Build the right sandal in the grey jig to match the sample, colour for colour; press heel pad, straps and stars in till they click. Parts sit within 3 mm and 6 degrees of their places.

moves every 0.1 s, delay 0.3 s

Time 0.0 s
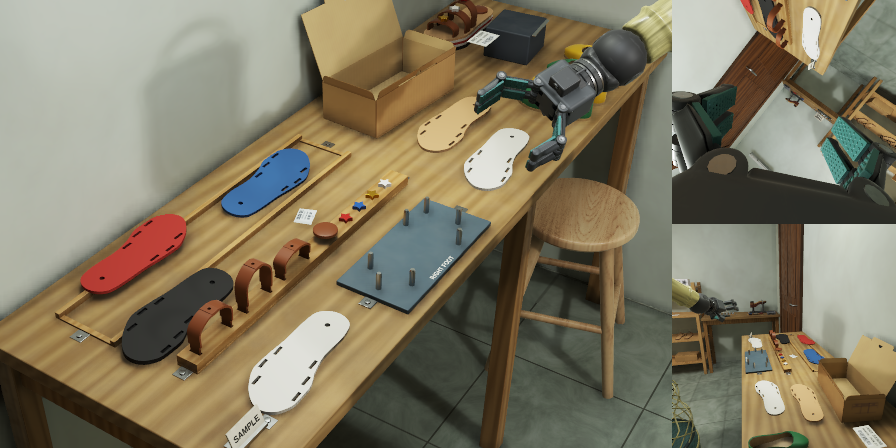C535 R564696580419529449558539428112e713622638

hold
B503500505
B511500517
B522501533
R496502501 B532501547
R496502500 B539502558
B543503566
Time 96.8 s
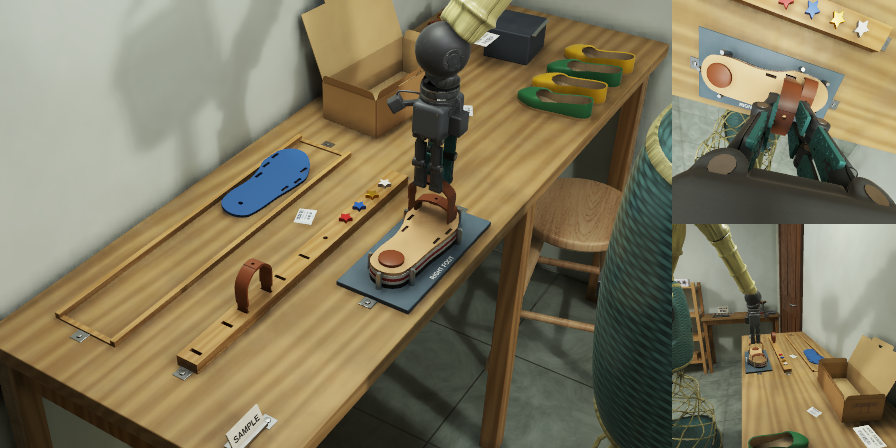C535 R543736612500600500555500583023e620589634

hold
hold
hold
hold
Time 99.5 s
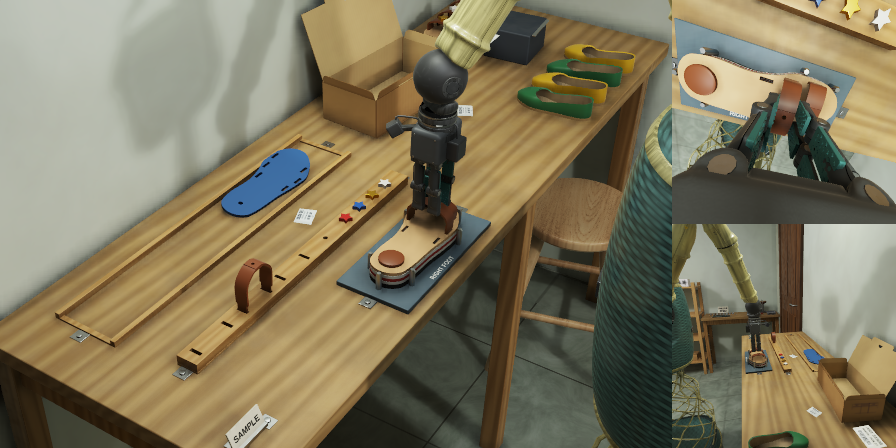C535 R543746612500600500555500583023e610591633

hold
hold
hold
R500504499
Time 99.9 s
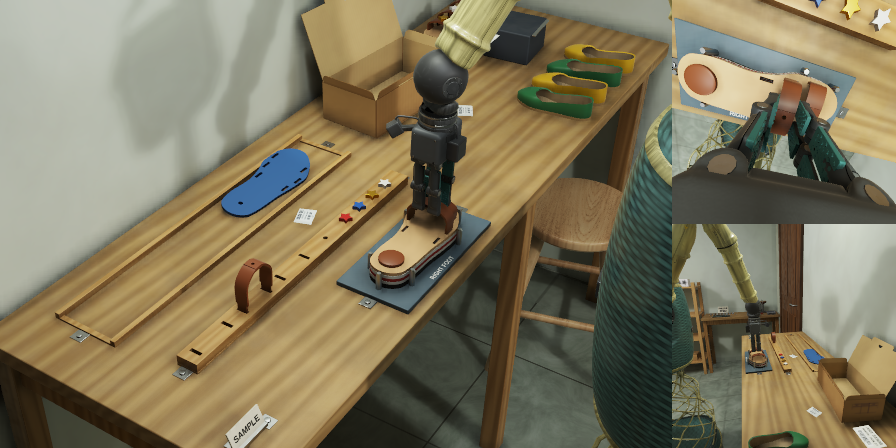C535 R543746612500600500555500583023e610591633

R500507500
R500511500
R500514500
R500514500
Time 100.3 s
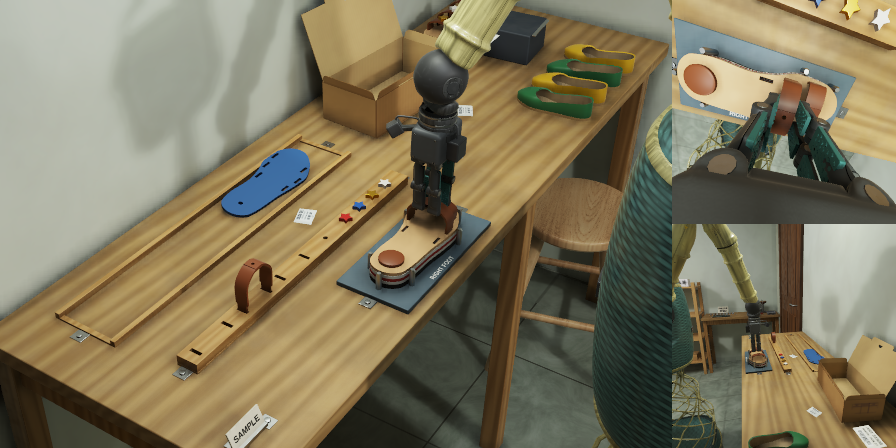C535 R543747612500600500555500583023e609591632

hold
hold
R500507500
R500502500
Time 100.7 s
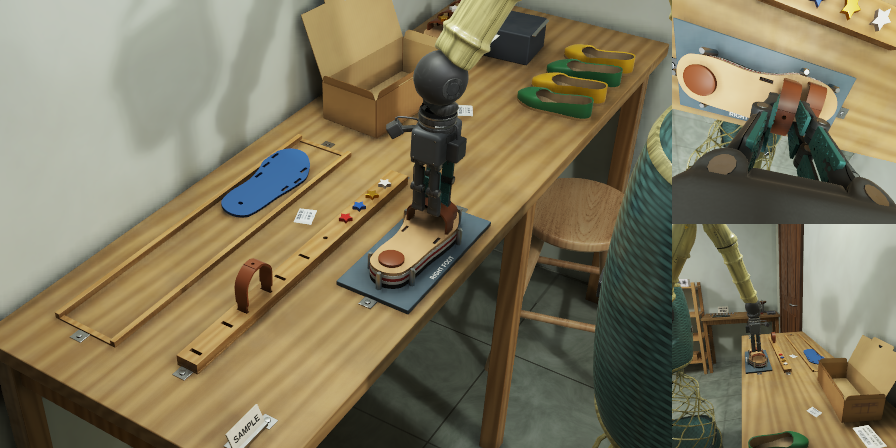C535 R543747612500600500555500583023e609591632

R501500500
R500500500500500500510
R500500500500500500508
hold
hold
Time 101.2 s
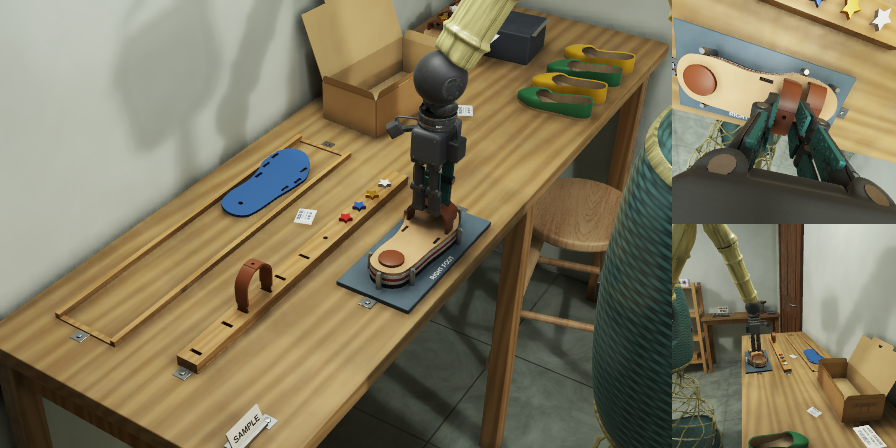C535 R543747612500600500555500583023e609591632

hold
hold
R500492499
R499484499
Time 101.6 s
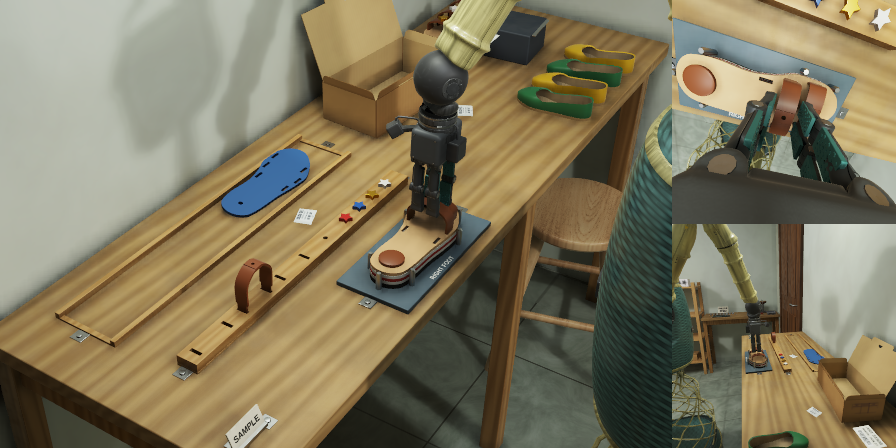C535 R543747612500600500555500583032e609591632

R494474496500497502500e522495504
R486470491501494503500e521495503
R474474485502486506500
R465483479503479509503
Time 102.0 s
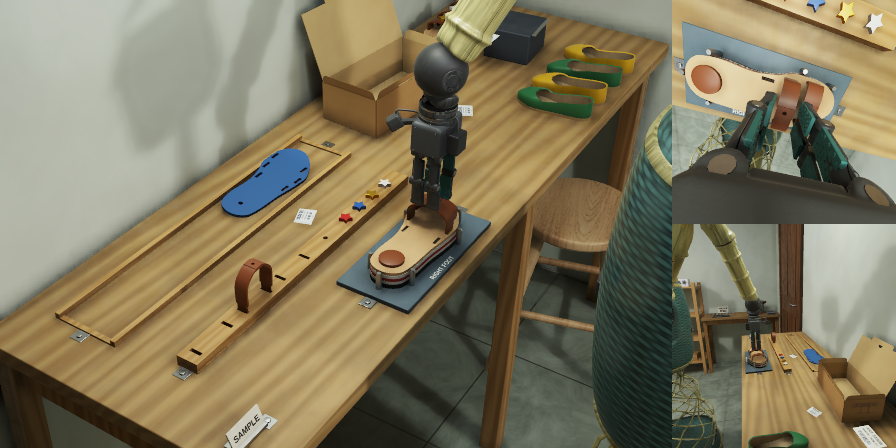C535 R542740612499600500554501584032e615589632

R462491477505476511500
R462495477506476512500
R462497477507475512500e477496479
R462499477508474511505e475497479
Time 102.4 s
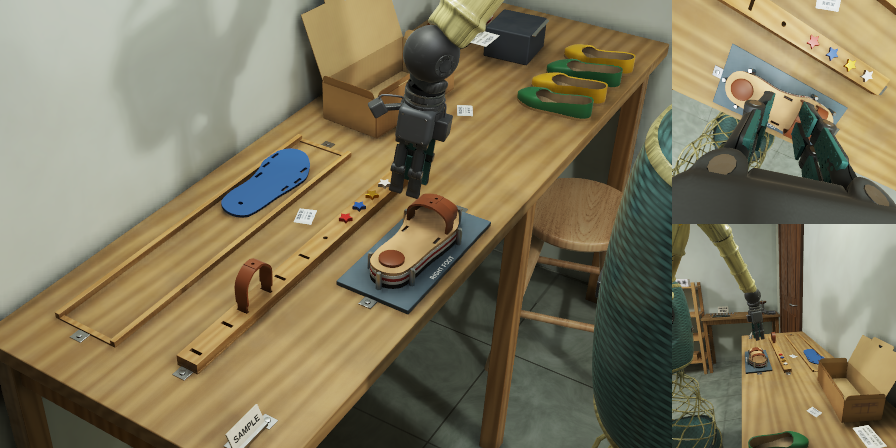C535 R528732604486599503529501596035e614587629

R461500476508474508500
R460500475508474504500
R460501475508473499500
R460501476507474495500
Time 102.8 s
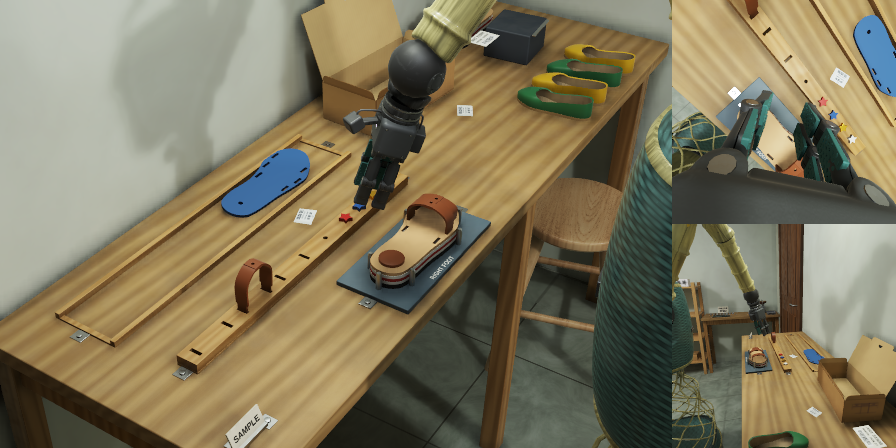C535 R512731594470595506492491599040e603586621

R461501477505474491500
R463501477504475488503e461540524
R464501477502475487500e459541518
R465502477501475487500e458539509
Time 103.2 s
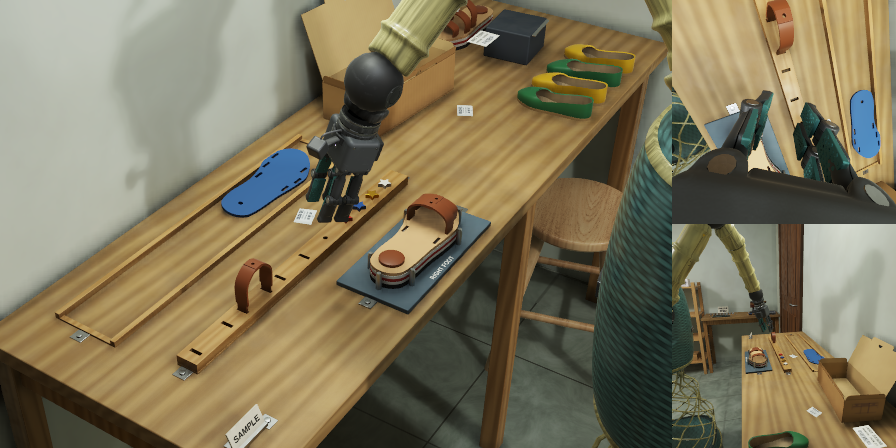C535 R495731584475597505454484587040e588597625

R463502476500476489500e457538500
R463503476500478490500e458536493
R469507480500485493500
R478511485499493497500
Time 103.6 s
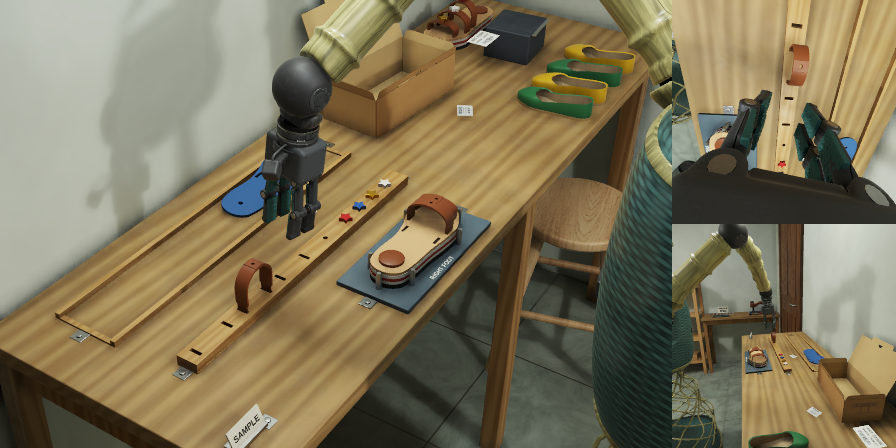C535 R479732574493600501423494564043e570614630

R489512492
R497511498500499501500
R500508501
R500505500
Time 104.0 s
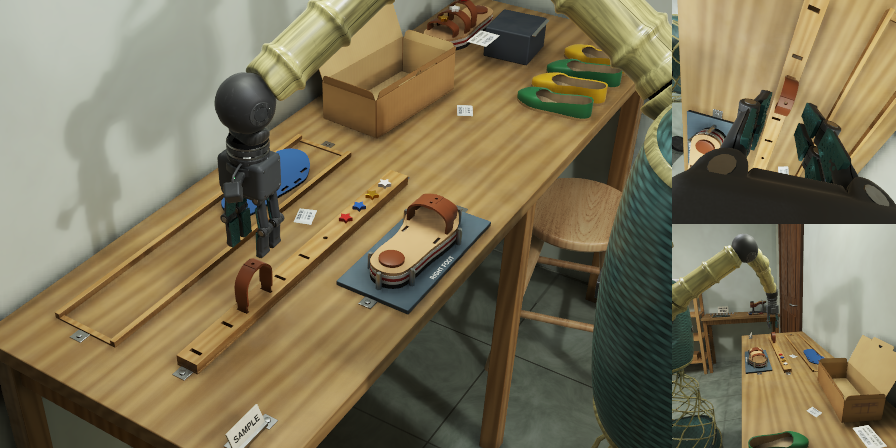C535 R469736568501600500415501552043e559623626

R500502500
hold
hold
R500500500
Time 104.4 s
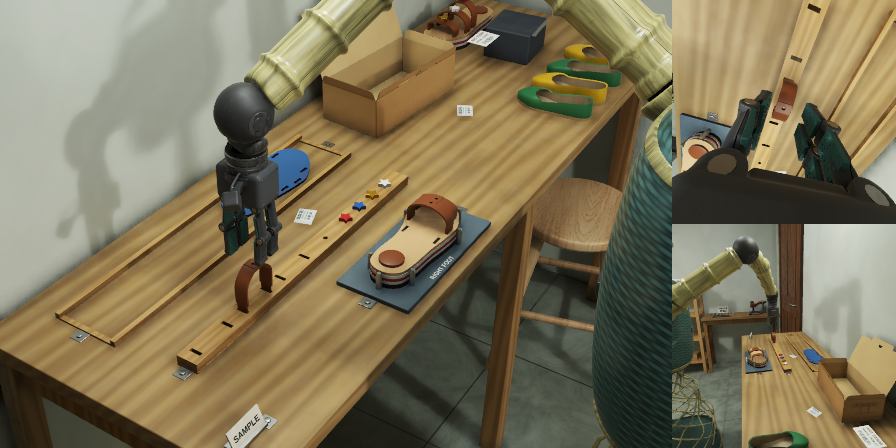C535 R469738568500600500414500551043e558624625

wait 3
R500507500500502500492
R500514500500504500500
R500516500e494507500
R500513499e495507502
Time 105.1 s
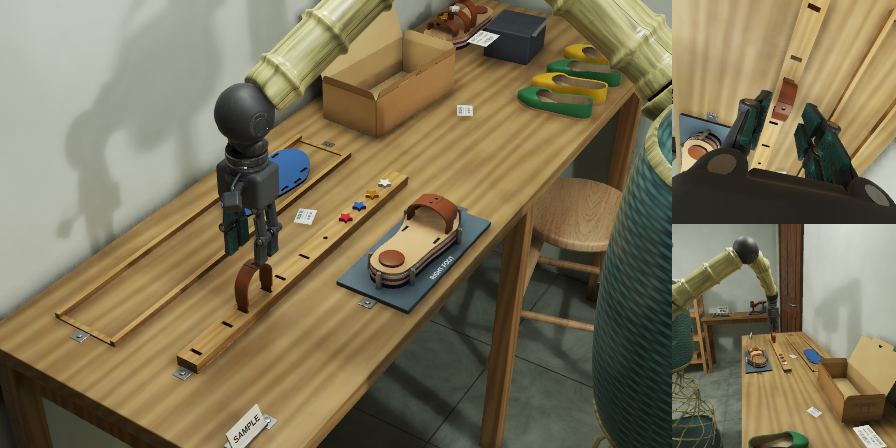C535 R469738568500600500415500552043e557624625

R501509499
R501506499
hold
hold
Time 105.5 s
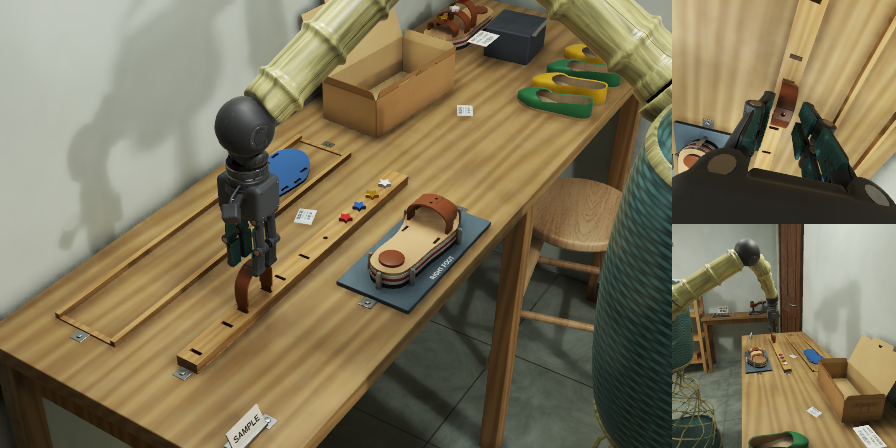C535 R469745568500600500416500555035e555627625

R500500500500500500494
hold
R500500500
hold
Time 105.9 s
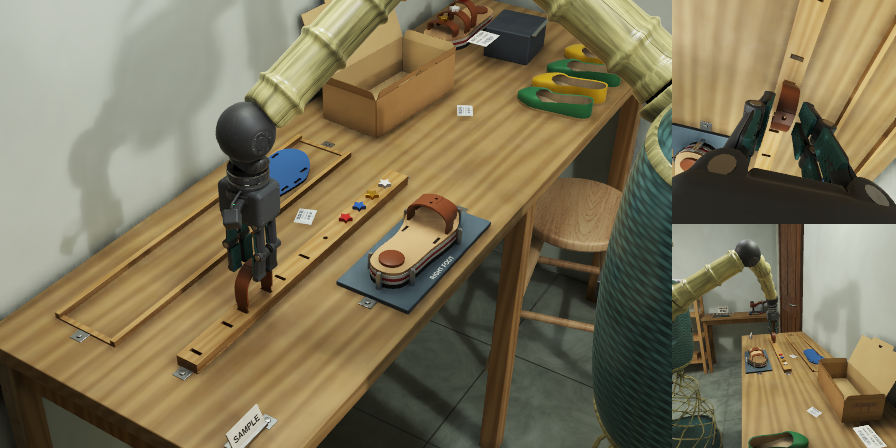C535 R469746568500600500416500555034e555627625

R500499500500500500497
hold
R500500500500500500488
hold
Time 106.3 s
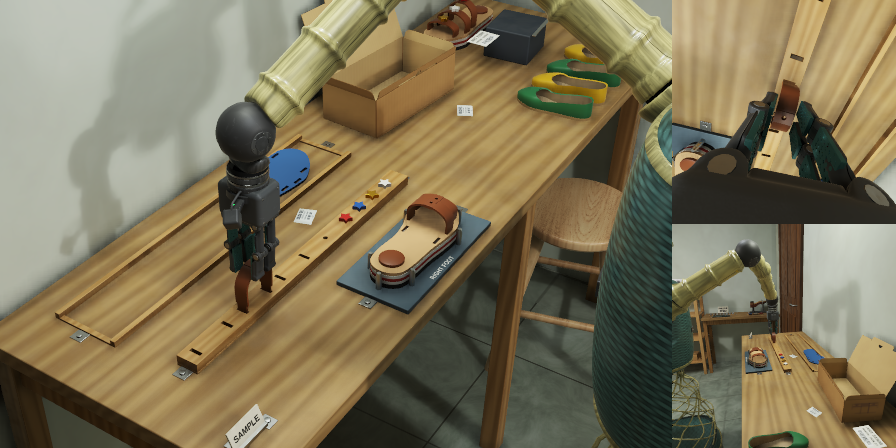C535 R469746568500600500416500555026e555627625

hold
hold
hold
hold
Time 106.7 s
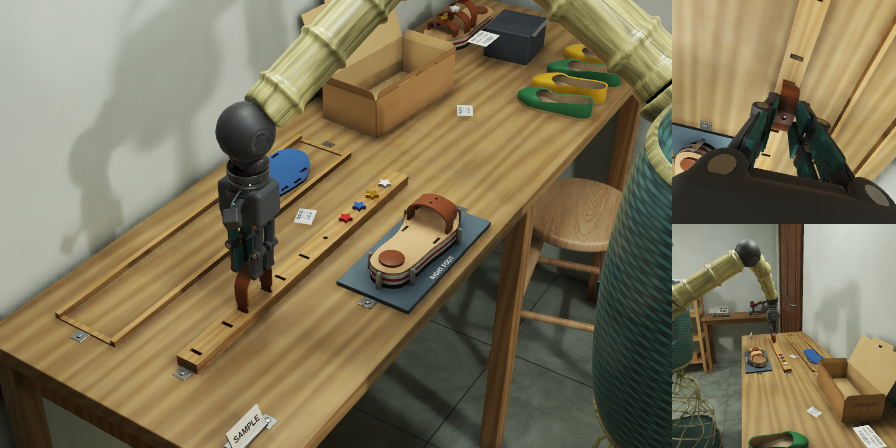C535 R469746568500600500416500555024e555627625

R500493500
R501483500500501500500
R506472502500503500500
R512466506500507500500e521480505
R523469512500516500500e528475509
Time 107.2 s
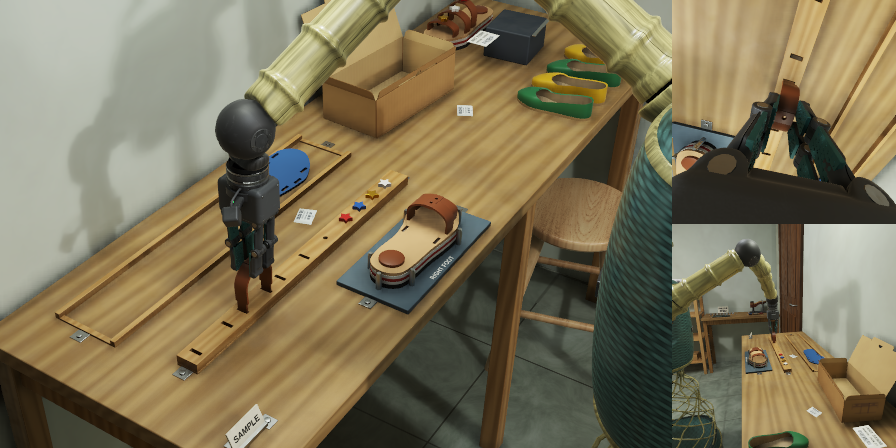C535 R469743568500600500417500555023e556625625

R534478518500524499500
R539486521500527499500
R540492521500528499500
R540496522500528499500e535475504
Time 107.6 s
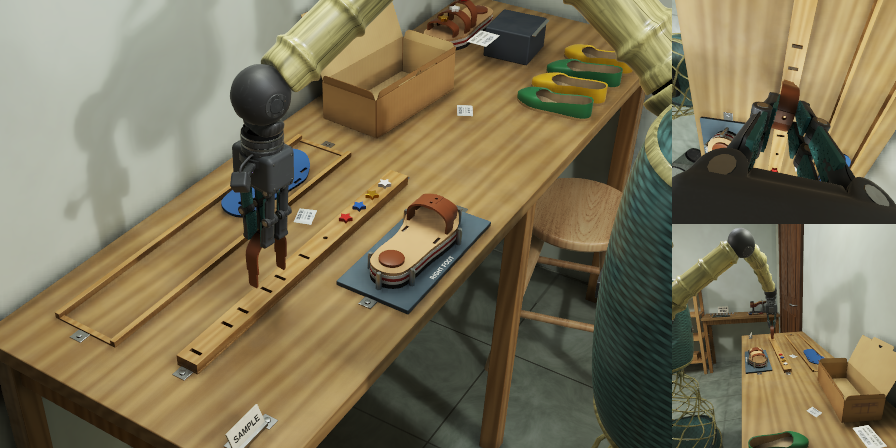C535 R478730573500600500431500572023e568614628

R540499522500529499500e534477503
R540499522500529499500e533478501
R540499521501528499500e533477498
R541500521501528499500
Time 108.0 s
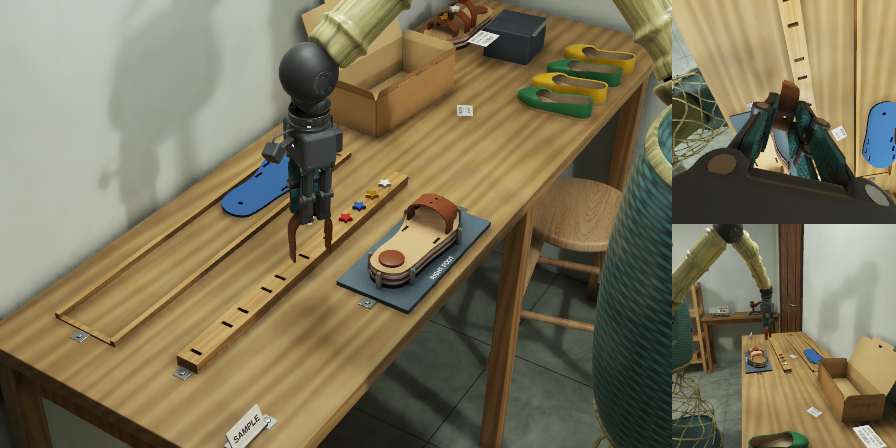C535 R496728582500600500467500594023e583603630

R540500521500528499500
R540500521500528500500
R540500522501528500500e533480492
R541500522501528499500
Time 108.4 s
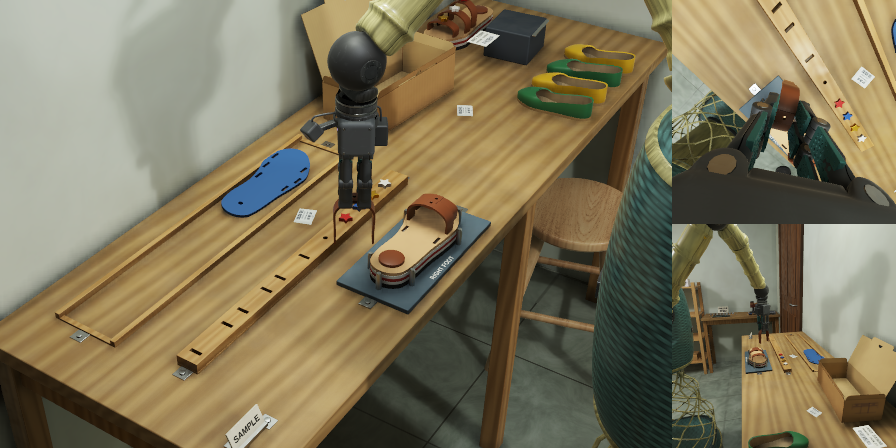C535 R513728591500600500509500600023e598594628

R540502522500525499500
R535505519500518499500
R527507514500510499500
R514509507
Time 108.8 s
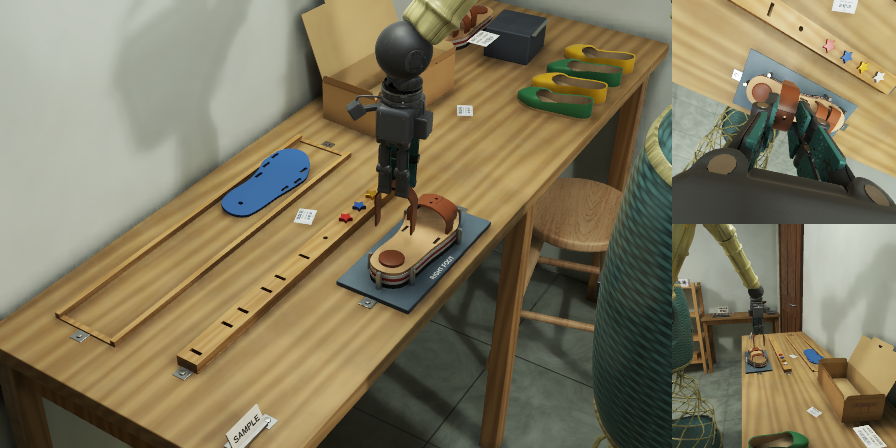C535 R531729601500600500548500588023e612586625

R503511502
R499509500
R500506499501500500500
hold
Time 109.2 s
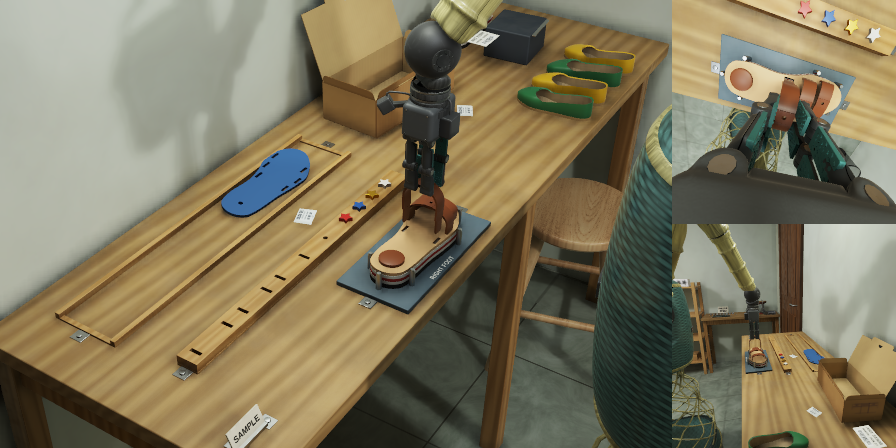C535 R538732605501600499556500583023e615584624

hold
hold
hold
R500500500
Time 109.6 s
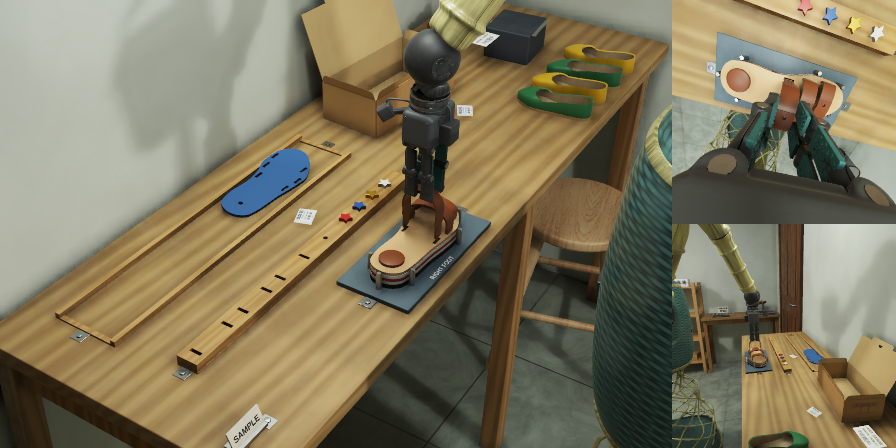C535 R539734604501600500556499583023e613584623

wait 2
R500501500
R500503500e498502503
R500505500e497502503
R500506500
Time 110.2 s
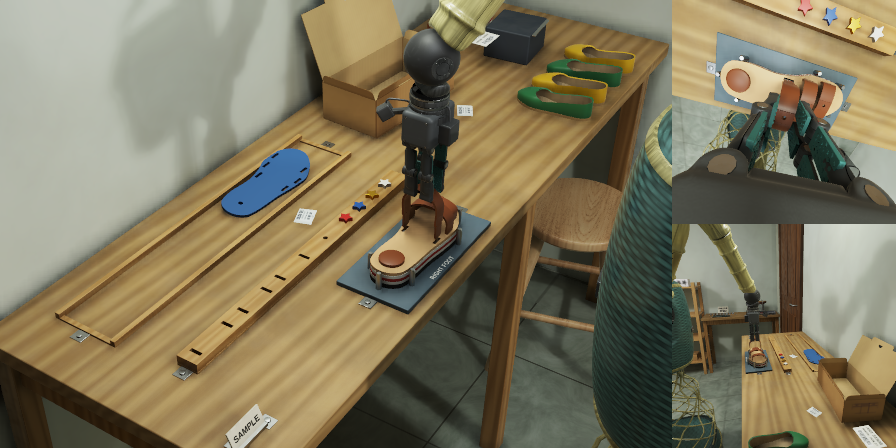C535 R538734605501600500556499583023e613584623

R500505500
R500505500
R500506500
R500506500
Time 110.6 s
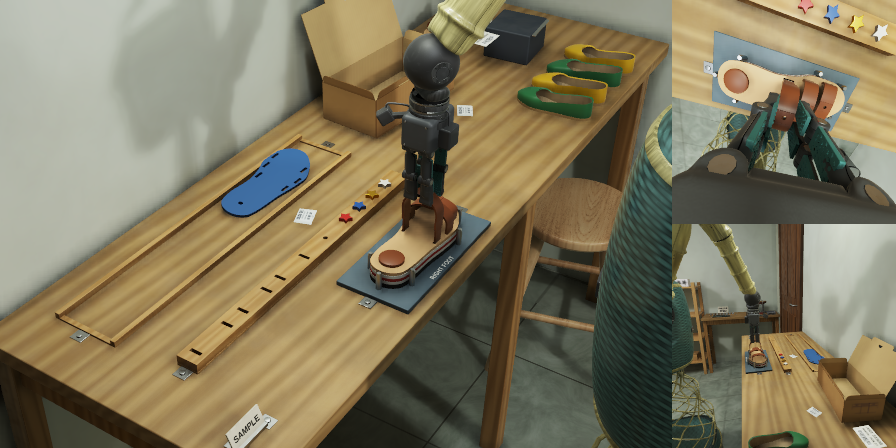C535 R539737605501600500556499583023e611585624

R500505499
R500505499
R500505500
R499505500
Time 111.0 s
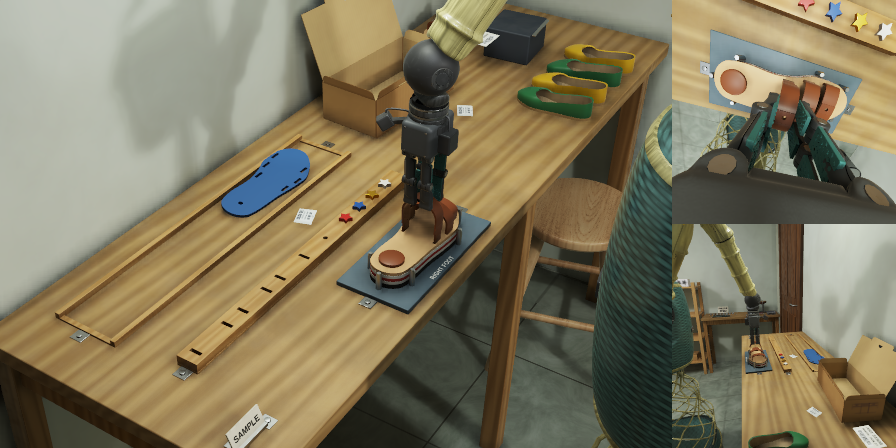C535 R539739605501600500556499583023e609586623

R499505500
R500506499
R500505499
R500502500
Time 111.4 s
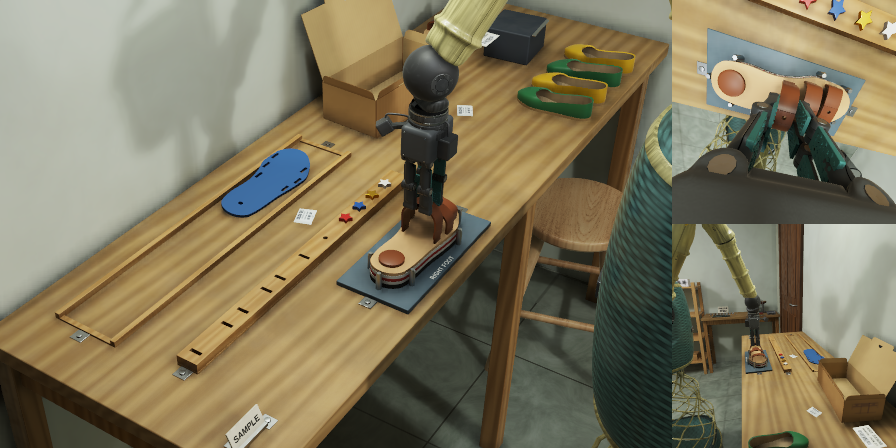C535 R538742605501600500556499583023e606587623

hold
hold
hold
R500503499
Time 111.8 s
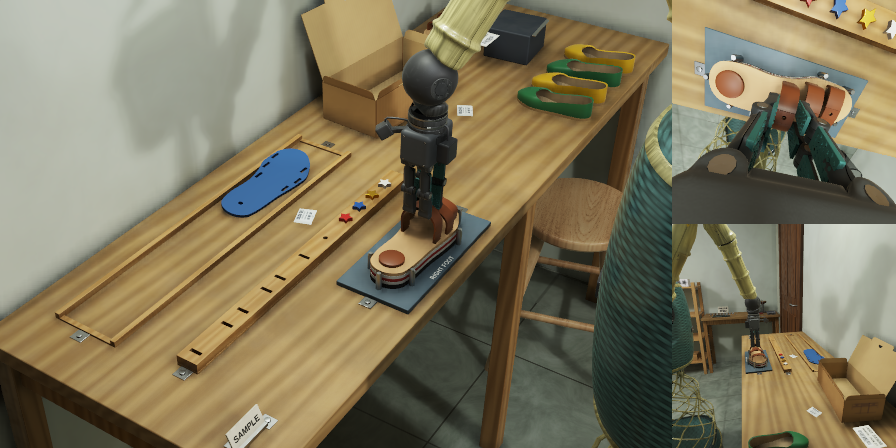C535 R538743605501600500556499583023e605587623

R500507499
R500511500
R500513500
R500513500e491505501
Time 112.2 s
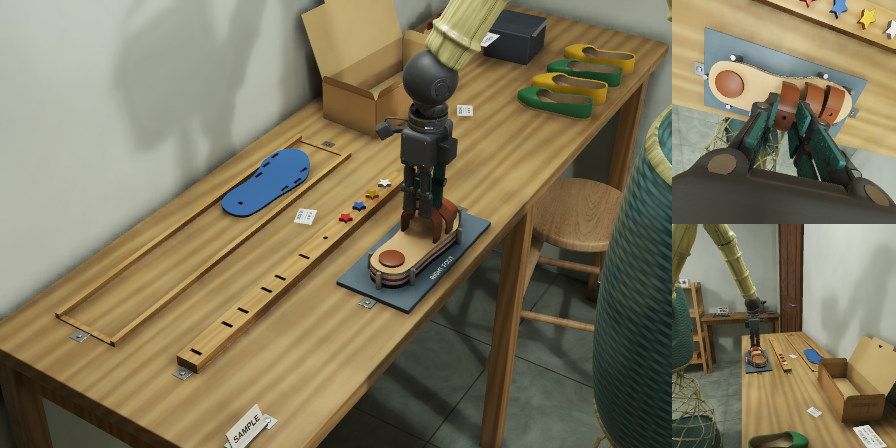C535 R538743605501600501556499583023e604587622

Re491506502
hold
hold
R500507500
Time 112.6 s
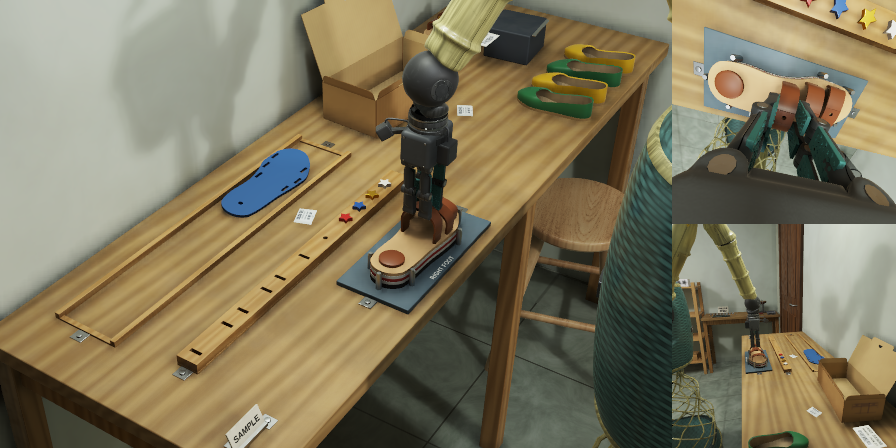C535 R538743605501600501556499583023e604587623

R500501500
R500500500
R500500500500500500510
R500500500500500500508
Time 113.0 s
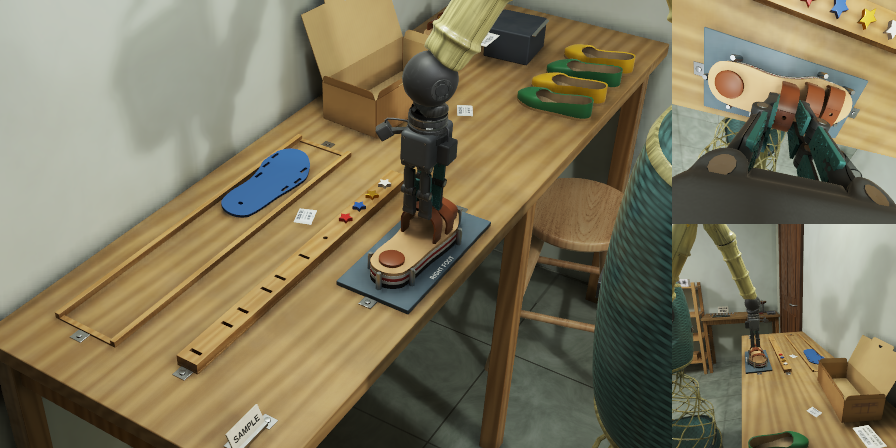C535 R538743605501600501556499583023e605587622

hold
hold
hold
hold
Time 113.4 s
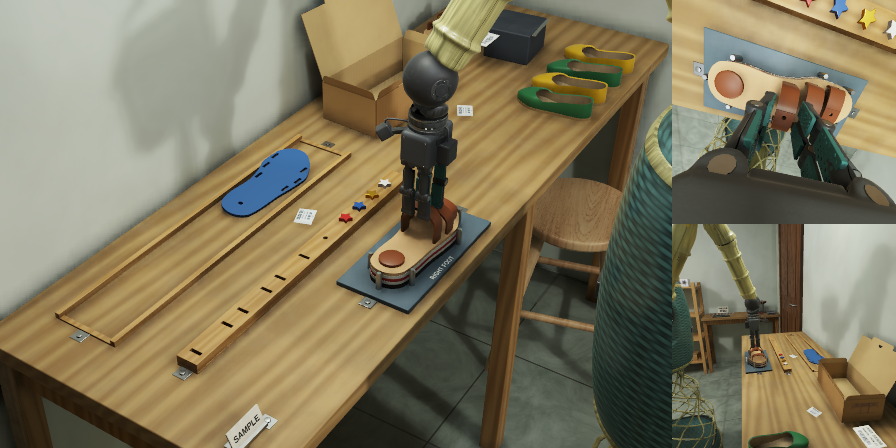C535 R538743605501600501556499583032e605587622

R500492499
R499483501500501501500
R495478511501507503500e521492501
R491479521502514505503
R488486526502521508503
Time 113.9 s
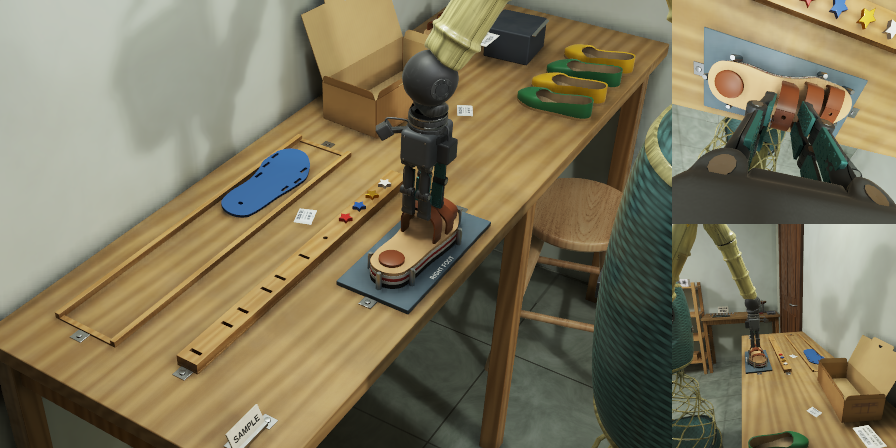C535 R538741605501600501556499583032e608586622

R487493527503526510505
R487497528502528511500
R487498528501528511503
R487499530499529510500e489496479
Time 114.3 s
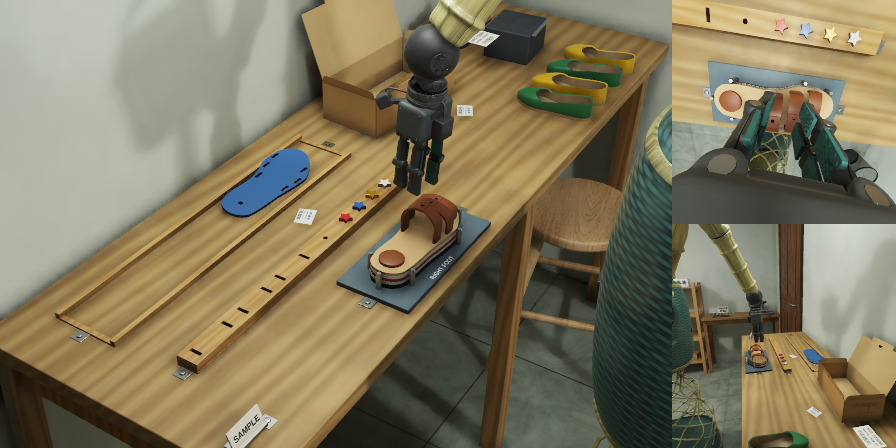C535 R534734614492600504574504567037e613581616

R487500530498529508500e488500489
R487503529495529504500e486505501
R487505529493529500500e485509509
R488509528492529497500e482513515
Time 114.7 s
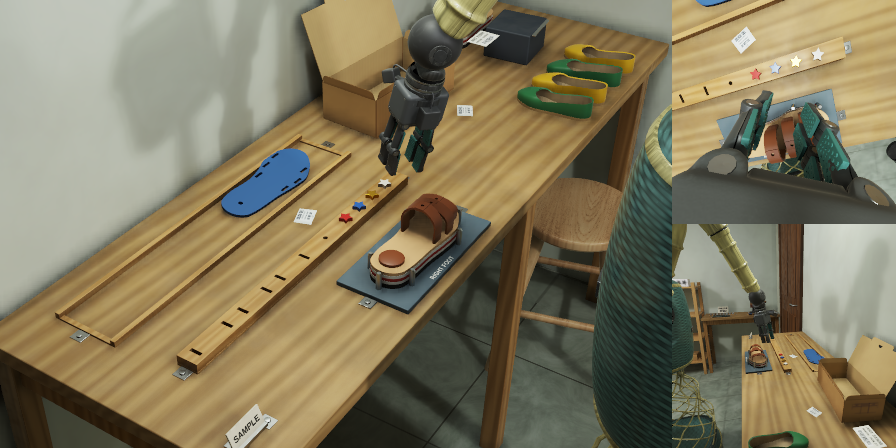C535 R529733627480598510594516530040e609579609

R490512525492528494503e478516516
R491516522492528492500e472518513
R492521518493527492500e468520510
R495527512495523493500e467520507
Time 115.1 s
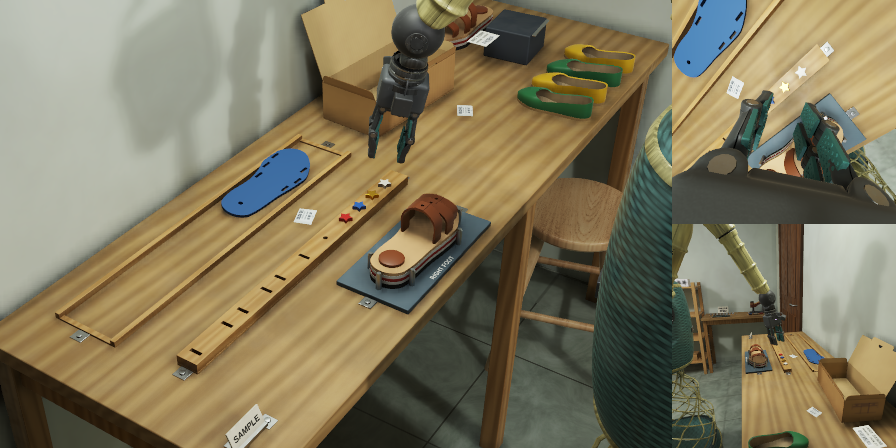C535 R524736639486599507598515486040e601585615

R497531507497518495500e469520505
R499526503499510497500
R500518500
R501510499
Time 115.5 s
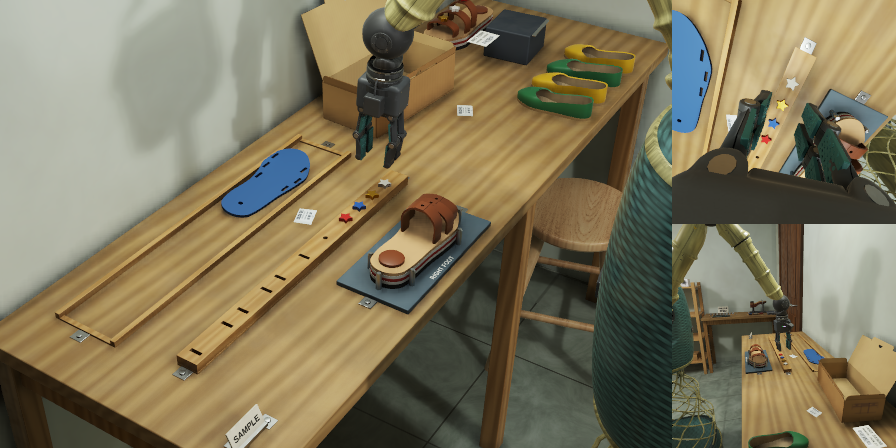C535 R521746646499600501586501450043e587593619

R500505499
R500503500
hold
hold
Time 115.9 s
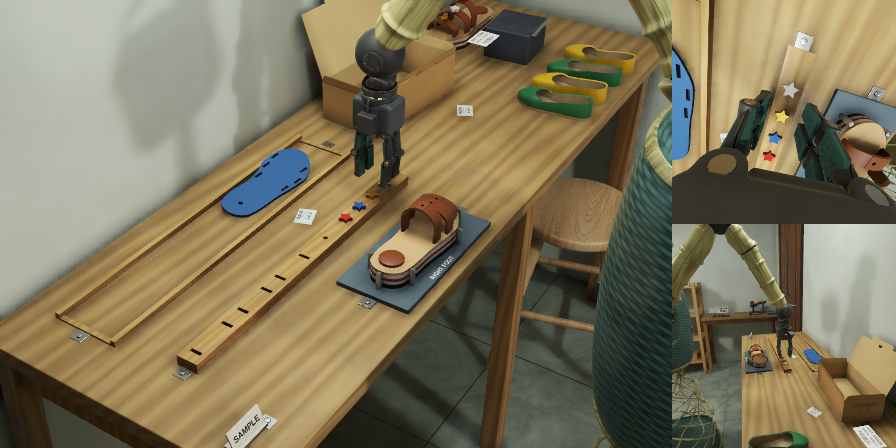C535 R521753646500600500583500445043e583597619

R500499499
hold
hold
hold
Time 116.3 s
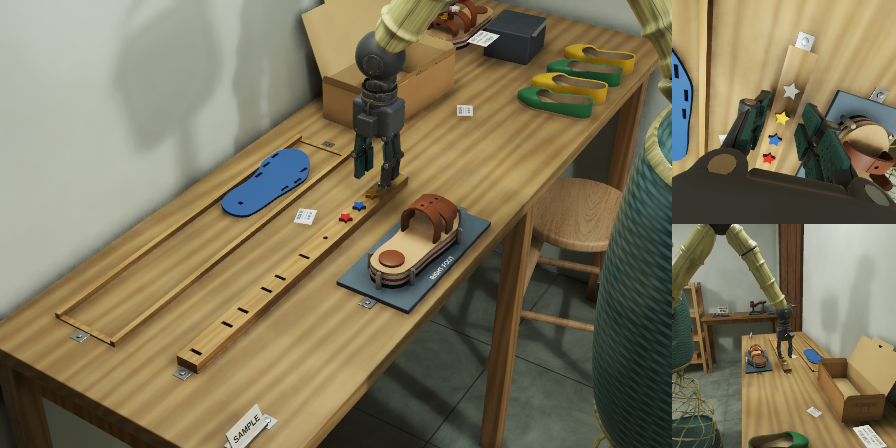C535 R521754646500600500584500445043e583597619

R500506499500500500492
R500513497
R500515497
R500512499
R501509499
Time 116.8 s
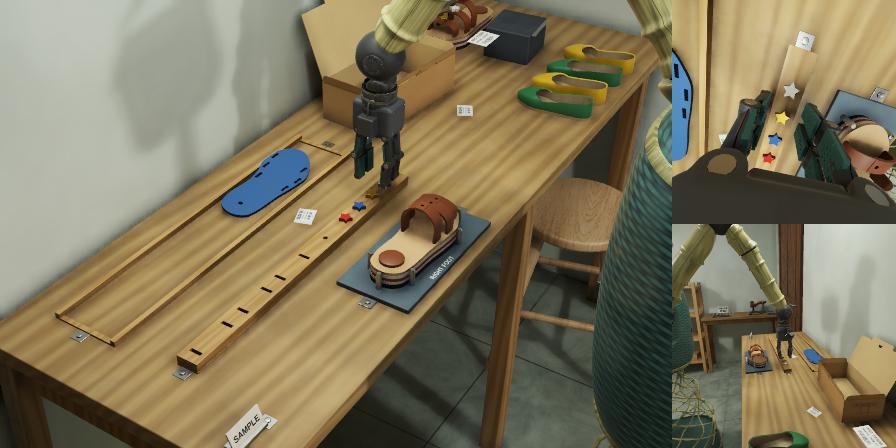C535 R521755646500600500584500445034e581598620

R500506500
R500502500
hold
R500499499500500500496
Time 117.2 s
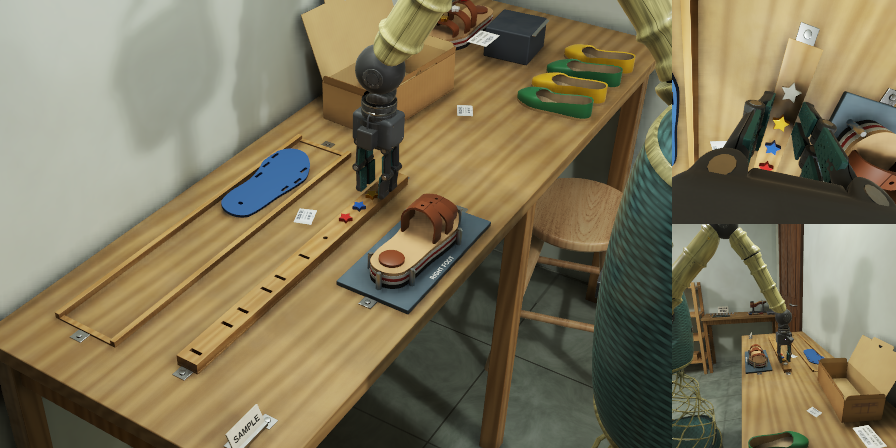C535 R521761645500600500584500445035e578601620

hold
R500500500500500500496
R500500500
R500500500500500501489
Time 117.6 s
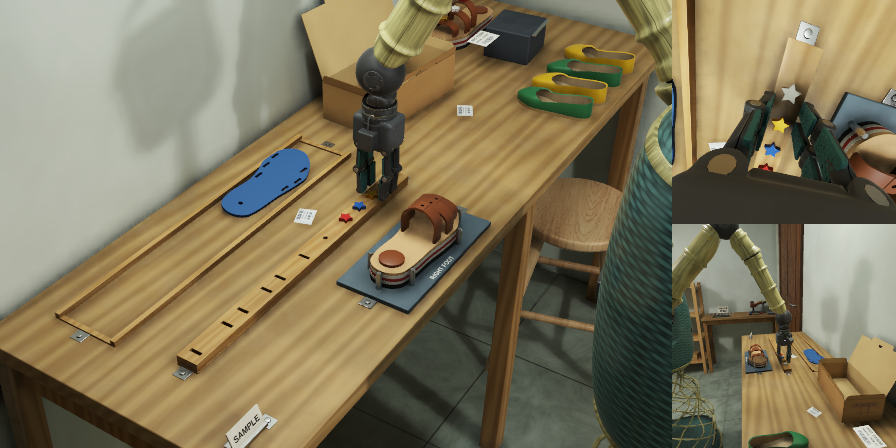C535 R521761645500600500584500445031e578600620

hold
R500500500500500500500
hold
hold
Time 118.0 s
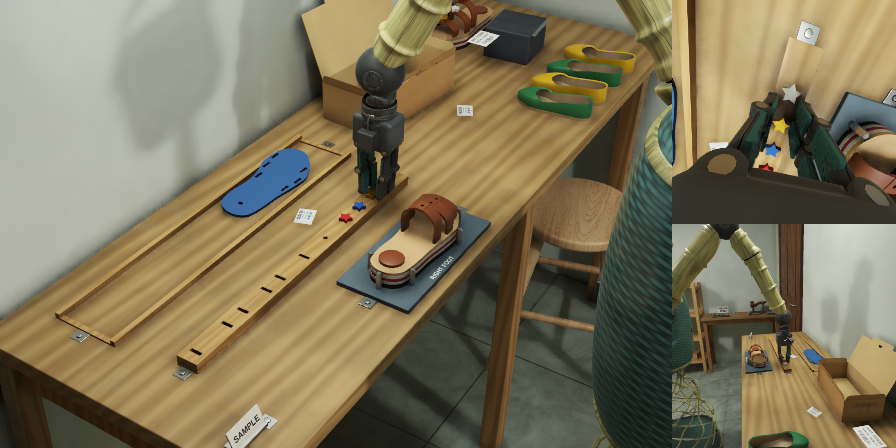C535 R521761646500600500584500445024e579600621

hold
R500492499
R500483499
R502470498e520483495
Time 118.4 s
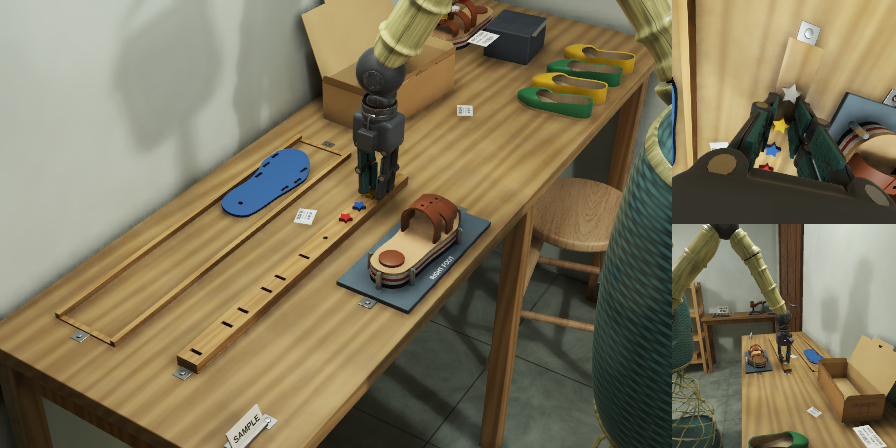C535 R521761646500600500584500445024e579601621

R505461497
R510455493
R517456486
R527464478
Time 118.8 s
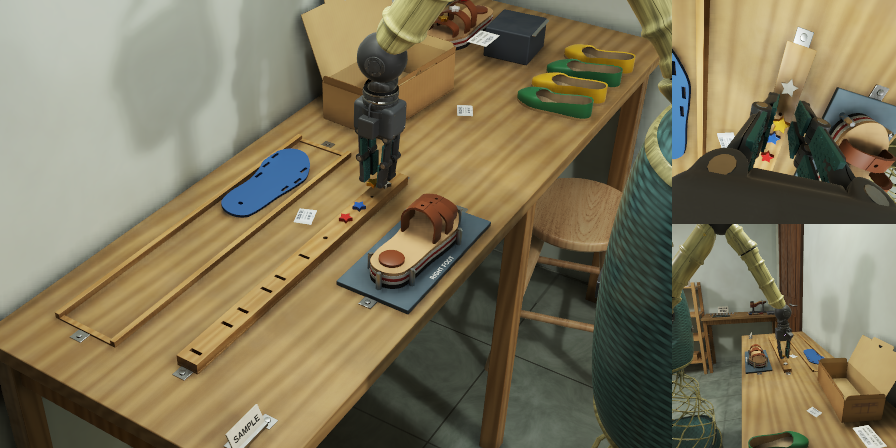C535 R522749645500600500584501445024e586593618

R535476473e533476479
R540490470e529481482
R540499470499501499500e523485483
R535505474e515490485
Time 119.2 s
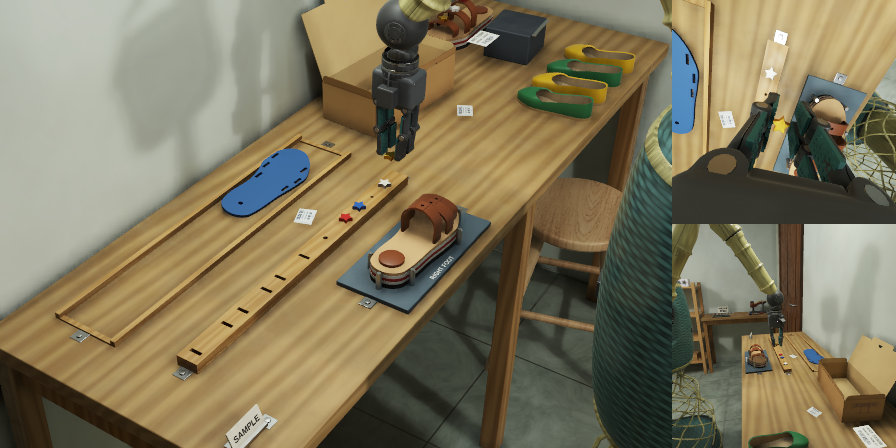C535 R532734636499600501584501445024e601581608

R527508479e508495490
R515511489500500499500e499500497
R505512497
R500510500
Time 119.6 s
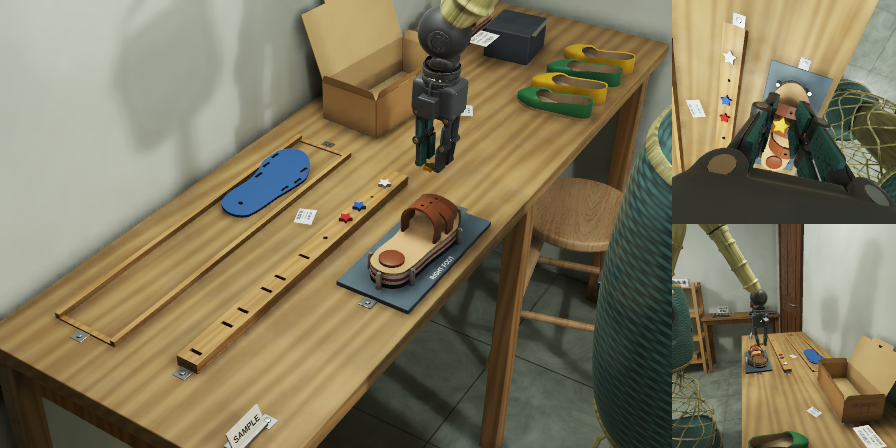C535 R547735625500600500583500444024e609577601

R499506500
hold
hold
hold
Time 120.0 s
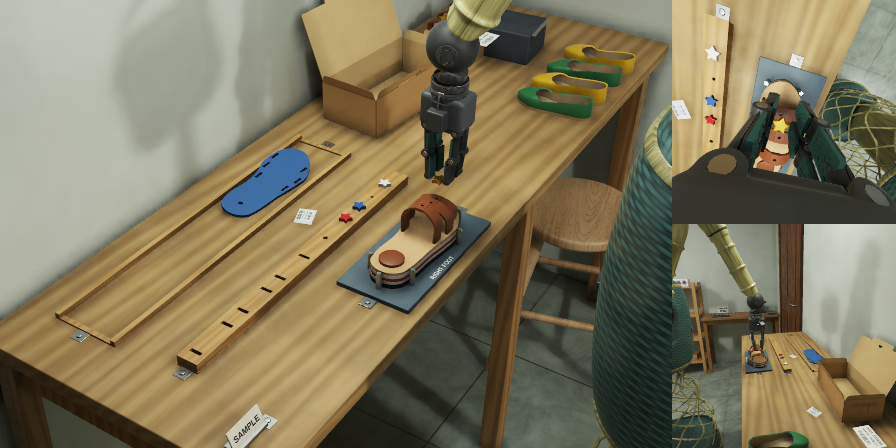C535 R549739624501600500583500444024e606578602

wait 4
R500502499
R500504499
R499505499
R499505499
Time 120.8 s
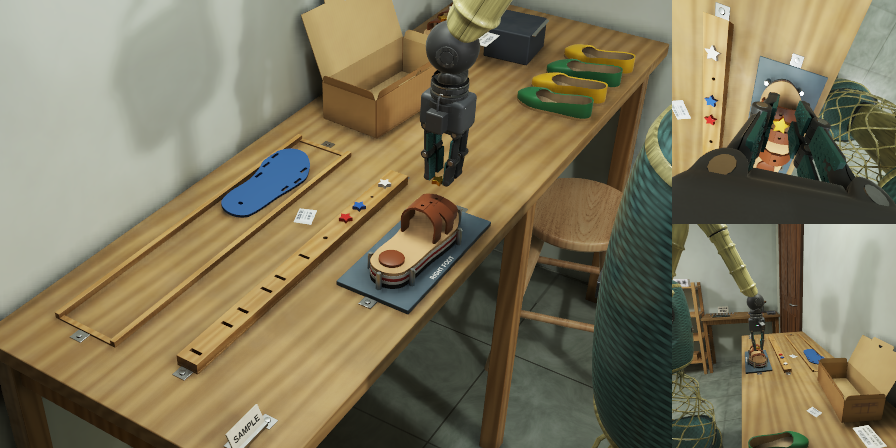C535 R549740624500600500583500444024e605578602

R499504499
R500504499499499501500
R500505500
R500505500500500500500
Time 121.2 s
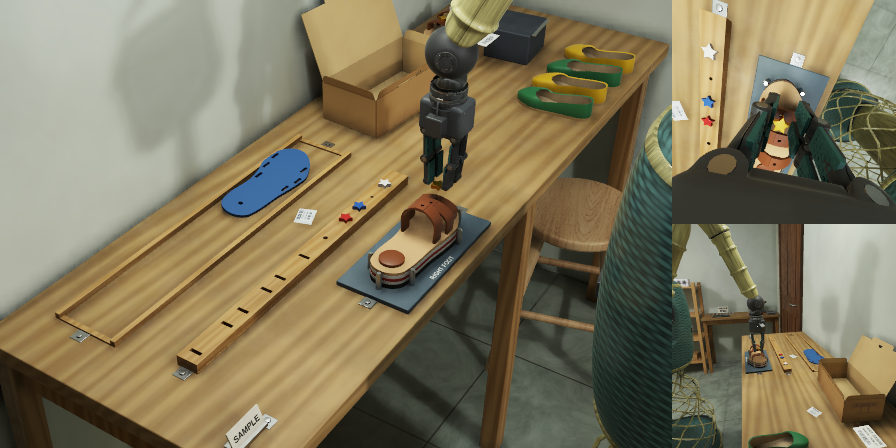C535 R548742624501600500583500444024e603579603

R499505499
R499505499
R500505500
R501505500
